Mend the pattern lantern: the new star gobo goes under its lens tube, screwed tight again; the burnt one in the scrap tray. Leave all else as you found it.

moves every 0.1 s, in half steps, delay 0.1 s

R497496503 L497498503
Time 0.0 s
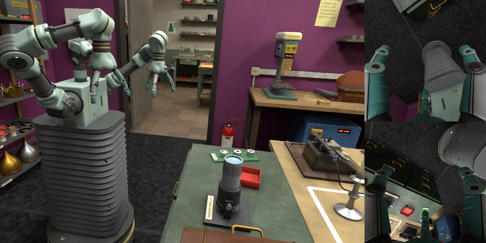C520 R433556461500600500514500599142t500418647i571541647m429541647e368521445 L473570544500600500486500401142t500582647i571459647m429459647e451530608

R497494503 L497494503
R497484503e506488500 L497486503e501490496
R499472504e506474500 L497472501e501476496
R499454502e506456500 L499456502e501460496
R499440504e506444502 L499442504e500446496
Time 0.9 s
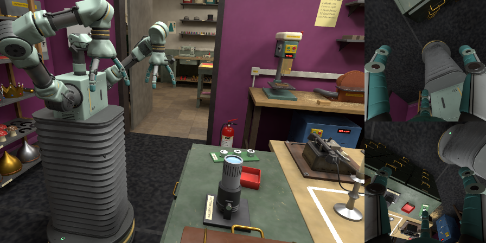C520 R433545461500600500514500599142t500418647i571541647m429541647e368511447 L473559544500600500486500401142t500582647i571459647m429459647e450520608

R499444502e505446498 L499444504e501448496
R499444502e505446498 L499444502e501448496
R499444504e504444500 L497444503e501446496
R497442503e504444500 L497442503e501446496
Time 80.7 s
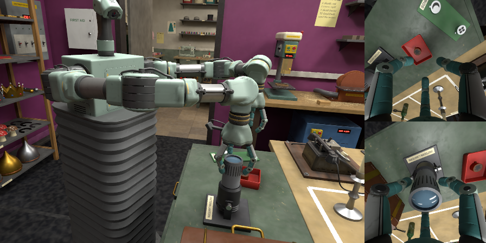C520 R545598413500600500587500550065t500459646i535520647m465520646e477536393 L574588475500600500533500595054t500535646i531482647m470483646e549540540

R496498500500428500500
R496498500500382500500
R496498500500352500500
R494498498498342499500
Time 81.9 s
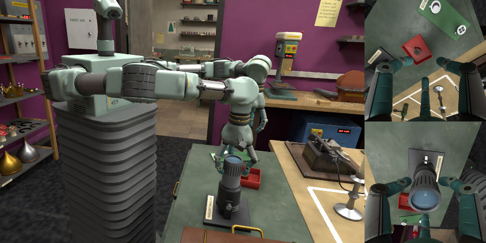C520 R545598413500600500407500536066t500459646i535520647m465520646e477531395 L574588475500600500533500595054t500535646i531482647m470483646e549540540

R496498499501338498500
R494498500500338500500
R496496500500336500500
R496498500500336500500
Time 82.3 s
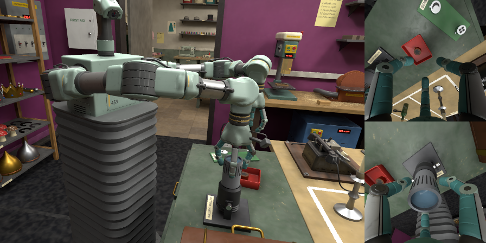C520 R545599413500600501413500451066t500459646i535520647m465520646e477529395 L574588475500600500533500595054t500535646i531482647m470483646e549540540

R496496499501336498500
R496498499501338498500
R496498499501338498500
R494498498498338499500t500505500i495498500m504498500
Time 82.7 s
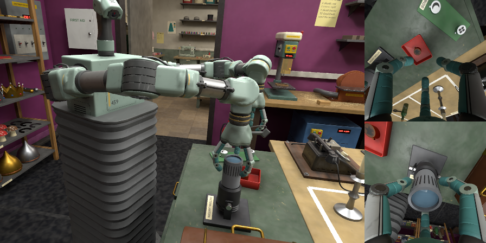C520 R545598413500600501483501402066t500459646i535520647m465520646e477528396 L574588475500600500533500595054t500535646i531482647m470483646e549540540

R496498500498336499500
R496496500500362500500i495497500m504498500
R496498500500410500500t500505500i496497500m504498500
Rt500499500i500499500m504498500
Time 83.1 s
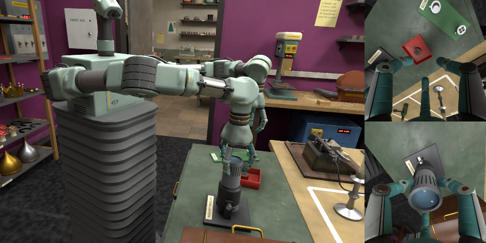C520 R546598413500600500556500417056t500464646i531518647m469518646e477527396 L574588475500600500533500595054t500535646i531482647m470483646e549540540

Rt500499500m504498500
R494498498500496500500t500505499i494496498m505497499
Rt500516496i481489493m517490494
Rt500524492i470483486m527484487
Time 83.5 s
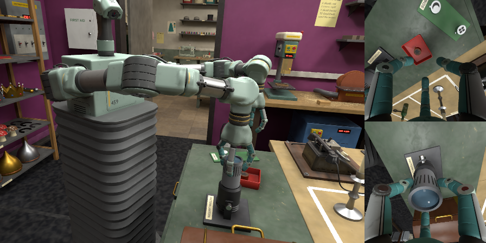C520 R545599413500600500562500421052t500466646i530518646m472516646e477527396 L574588475500600500533500595054t500535646i531482647m470483646e549540540

Rt500526490i468481483m530483484
R496496500500508500500
R496496500500548500500i469481484
R496496500500594500500
R496496500500632500500
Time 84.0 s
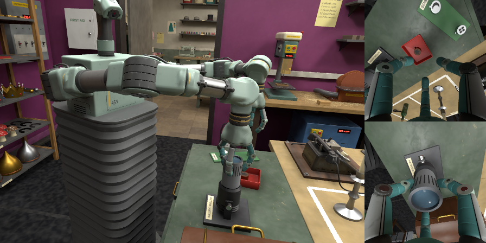C520 R545599413499600500546500411051t500466646i529518646m472516646e477528396 L574588475500600500533500595054t500535646i531482647m470483646e549540540

R496496500500648500500
R496496499500654500500e501520498
R496496499500656500500
R496496499498658499500
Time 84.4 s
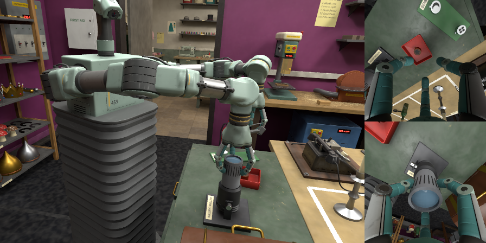C520 R545599413499600501467500406051t500466646i529518646m472516646e477529396 L574588476500600500533500595054t500535646i531482647m470483646e549540541

R496496499498658499500
R496496499498658499500
R496496499500658500500
R495496496500658500500
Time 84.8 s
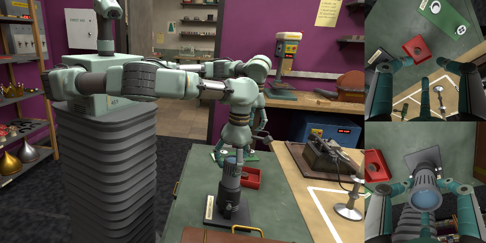C520 R545599413500600500407500463051t500466646i529518646m472516646e477531395 L574588476500600500533500595054t500535646i531482647m470483646e549540540

R495496496500658500500
R495496496500658500500
R495496496500658500500
R495496496500658500500
